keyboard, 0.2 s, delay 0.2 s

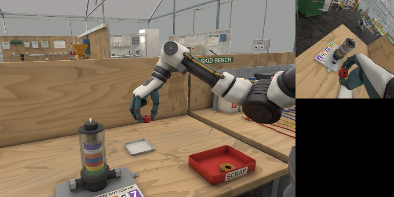R -9 232 657, 0 100 0, -92 0 -40, 26, tips 15 27 124, 24 67 125, 6 68 125, -10 43 56, -22 42 51. Base. Camera 413, 0 24 97, 100 1 0

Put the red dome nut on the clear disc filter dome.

> a37 r23 s21 q1 x15
